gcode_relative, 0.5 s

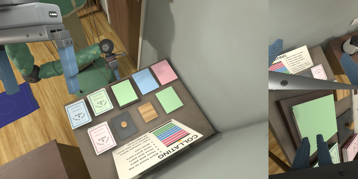R 525 44 877, 71 -19 -68, 66 -17 73, 14. L 760 -241 1591, 62 -38 -69, -67 -71 -21, 110. Base. Camera 946 -195 1859, -28 25 -93, 64 77 2

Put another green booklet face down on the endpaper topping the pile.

T1 G91 G1 X0.7 Y-0.5 Z18.8 A-0.3 B-2.3 C0.0 S14.4
